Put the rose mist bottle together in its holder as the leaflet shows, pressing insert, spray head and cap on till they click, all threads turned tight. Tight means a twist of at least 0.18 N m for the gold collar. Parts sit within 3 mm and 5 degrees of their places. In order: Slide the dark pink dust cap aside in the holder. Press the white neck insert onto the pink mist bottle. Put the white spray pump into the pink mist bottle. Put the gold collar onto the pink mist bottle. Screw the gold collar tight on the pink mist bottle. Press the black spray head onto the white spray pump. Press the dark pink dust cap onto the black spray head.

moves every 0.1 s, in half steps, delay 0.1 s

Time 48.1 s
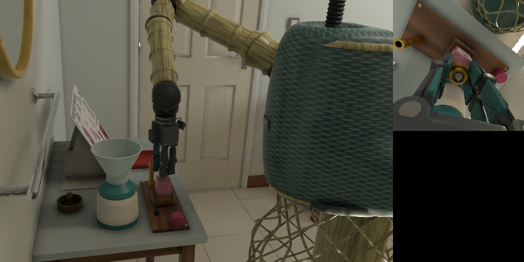C521 R480639523500600500538500407030e471520626

R500500500502598501500e500498496
R500500500502598501500
R500502500502600501500e501494494
R500502500502598501500e499498497
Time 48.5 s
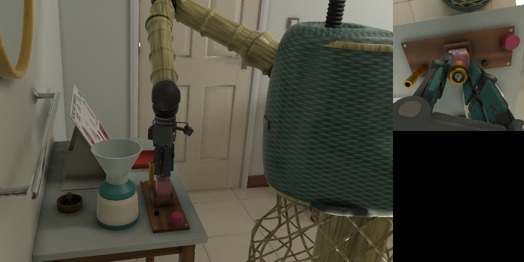C521 R480639523500600500465500406030e471519626

R500502500502598501500
R500502500502598501500e499494493
R500502500502600501500
R500502500502600501500e499494493
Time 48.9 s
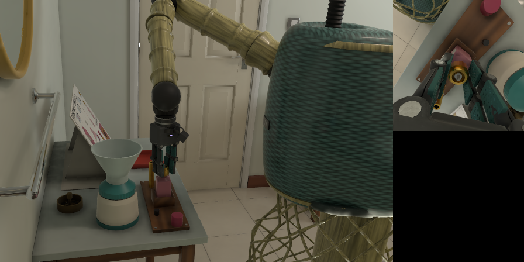C521 R479639523500600499415500448030e471519625

R500502500502598501500e498496495
R500502500502600501500
R500502500502598501500e499496493
R502502501502598501500
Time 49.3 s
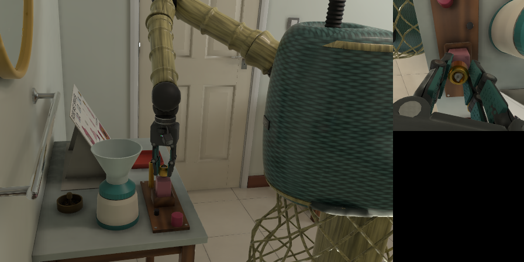C521 R479639523499600500404500529030e472517624

R502502501502600501500e499496493
R502502501503600499500
R500502500500600500500e501494494
R500502500500598500500
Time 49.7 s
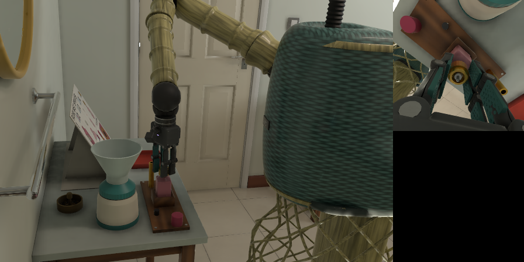C521 R479639523500600500442500581030e472516623

R502502501502600501500e500492496
R502502501502596501500
R500502500502586501500e499496493
R500502500502570501500
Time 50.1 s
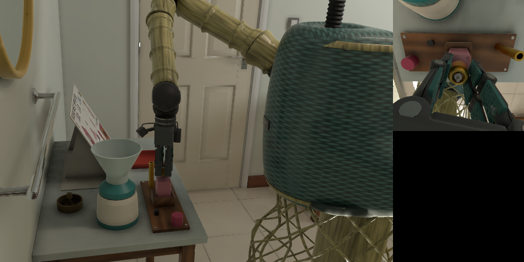C521 R479639523500600499511501599030e472514622

R500502500502540501500
hold
hold
hold
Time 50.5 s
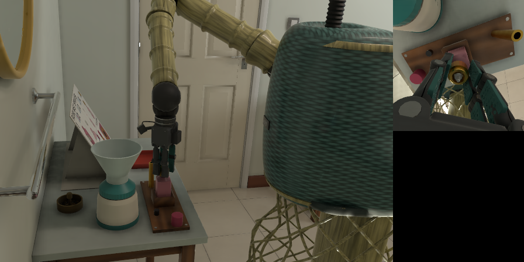C521 R479639523500600500536501593030e472513621

R502502501501498498515
hold
hold
R499500497502500501500
R501498498502486501500
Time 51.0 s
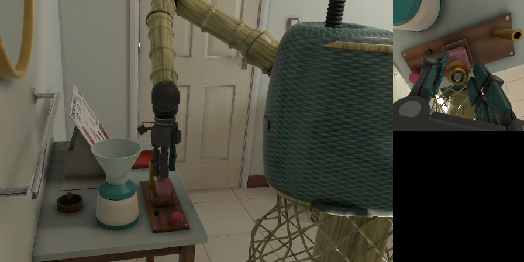C521 R479640523500600500535500594045e472513621

R501498498500462500500e498508504
R500500500498436499500
R499500502498414499500e500510504
R500500500500402500500e497508505
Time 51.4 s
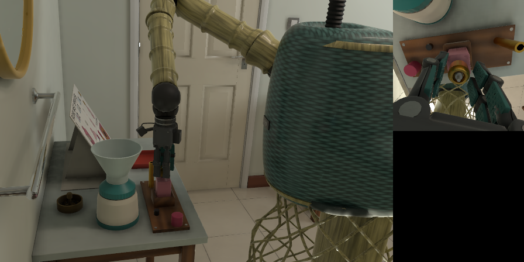C521 R479639523500600500501500600045e472515622

R501500498500400500500
R501500498500400500500e498508504
R500500500500400500500
R500500500498400499500e499510506
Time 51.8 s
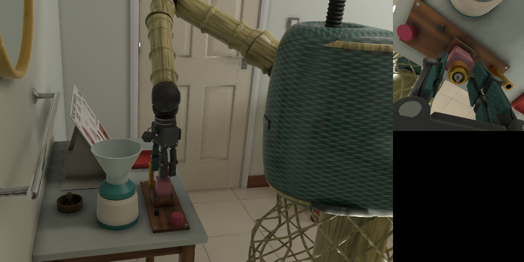C521 R480639523500600500432500573045e472516623

R501498498498400499500e498510508
R500500500500400500500e498508504
R500500500500400500500e499506502
R501498498500400500500e499506502
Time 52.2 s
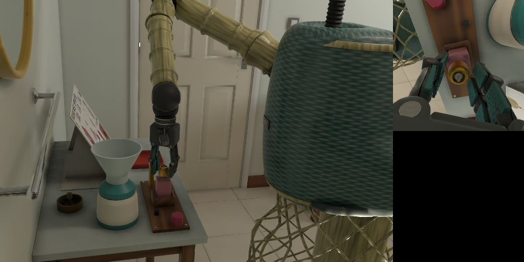C521 R479639523500600500400500506045e471518624

R501498498500400500500e498506504
R500500500500400500500
R500502500500402500500e498508504
R500500500501400498500
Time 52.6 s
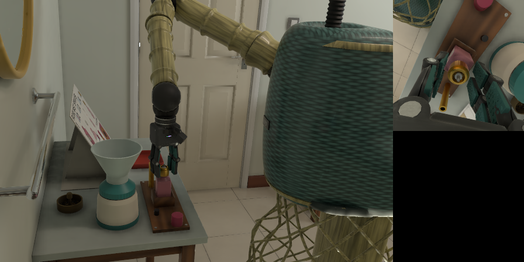C521 R479639523499600500423500436045e471519625

R500500500499400497500e499508506
R501498498498400499500e500508504
R502500501500400500500e499506506
R500498500500400500500
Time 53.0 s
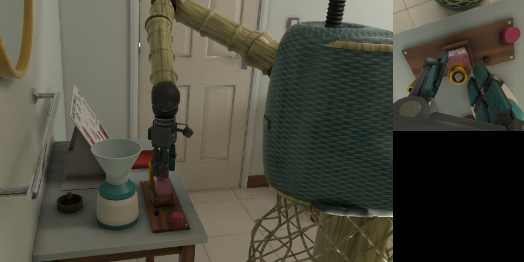C521 R480639523500600500489500401045e471520626

R501500498498400499500e500506504
R501500498498398499500e499510506
R500500500500400500500e498508504
R500498500500402500500
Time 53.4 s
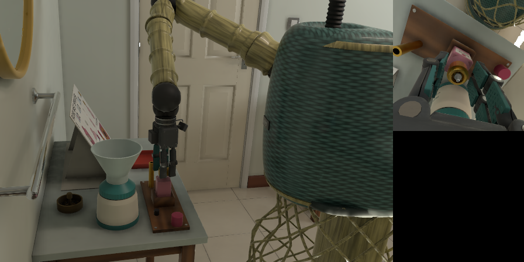C521 R480639523500600500553500415045e471521626

R501500498500406500500e499504502
R500500500500418500500
R500500500501440498472e498504504
R500500500501472498500
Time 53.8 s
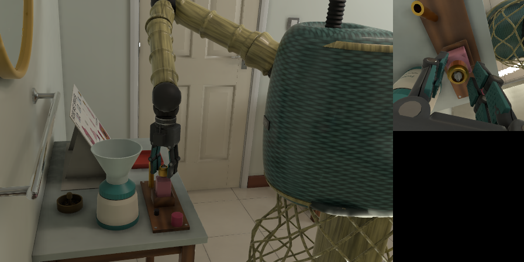C521 R479639523499600500595501469045e471522626

hold
hold
hold
hold
R500500500500512500500
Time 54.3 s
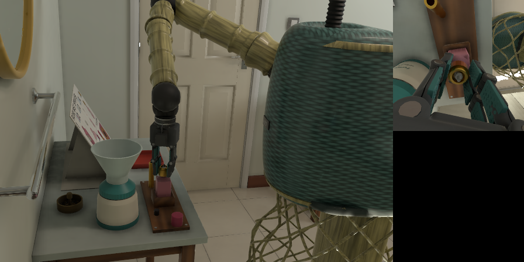C521 R479639523500600500598500481030e471522627

R500500500500536500500
R500500500500562500500e501498498
R501500498499584502500e500500500
R500500500501596503500e500498500
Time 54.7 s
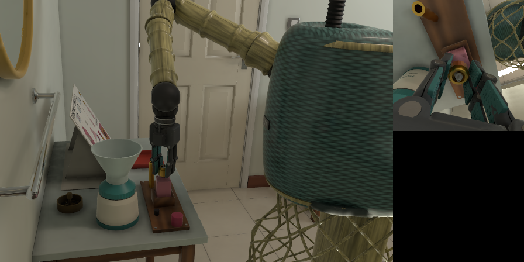C521 R479639523500600500586500449030e471522626

R500500500502600501500
R500500500502602501500e500494496
R500500500502602501500
R500500500502600501500e500496496
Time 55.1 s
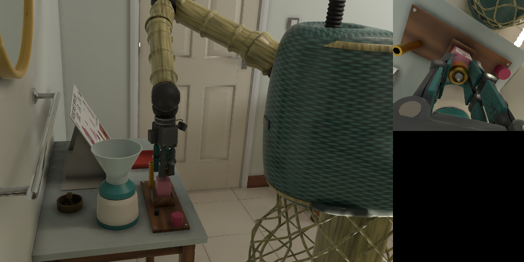C521 R479639523500600500536500407030e471521626

R500500500502602501500
R500500500502602501500e500496491
R500500500504602502500e498494495
R500500500502600501500
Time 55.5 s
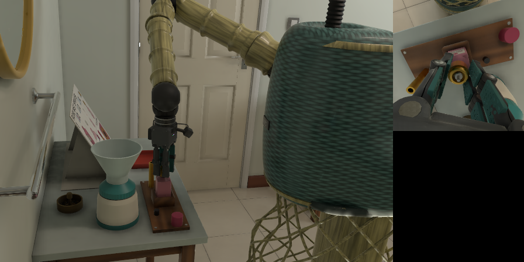C521 R479639523500600499452499412030e471520626

R500502500502600501500e499494493
R502502501502600501500
R502502501503602499500e499496493
R500502500503602499500e498498495
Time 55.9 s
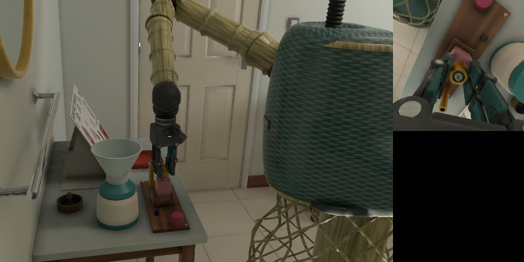C521 R479639523499600499405499469030e471518625

R500502500503600499500
R502502501503600499500e499494493
R502502501502602501500
R500502500500602500500e500496496
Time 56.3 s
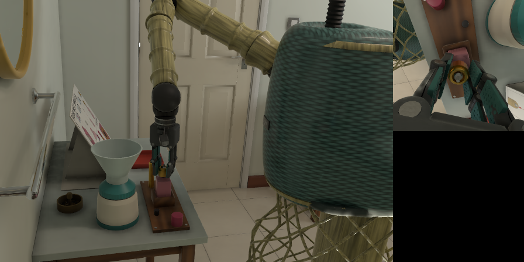C521 R479640523499600500410500544030e472517623

R500502500501602498500e499500497
R500502500502600501500e498498495
R502502501502596501500
R500502500502586501500e499496493
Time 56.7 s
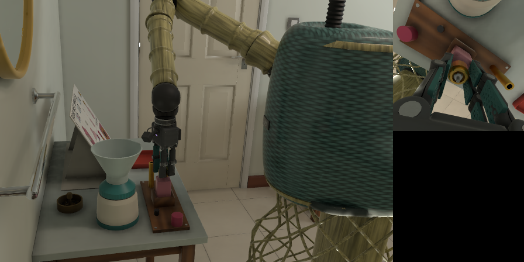C521 R479640523500600500456500590030e472516623

R500502500502574501500
R500502500500566500500
R500502500500556500500e501494498
R500502500500548500500
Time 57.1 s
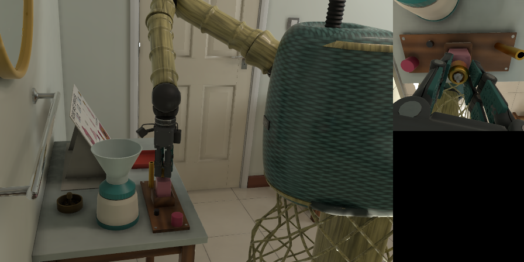C521 R479640523500600500511500599030e472515622

R500502500500536500500e499502502
hold
hold
hold
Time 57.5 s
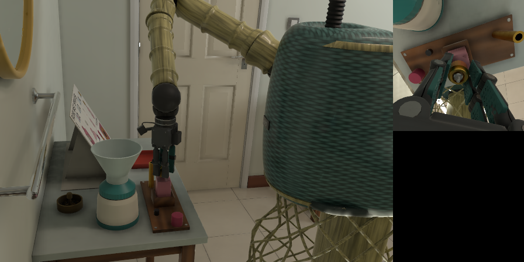C521 R479640523500600499534501594030e472515622

R500502500503504499515
hold
R500502500500502500500
hold
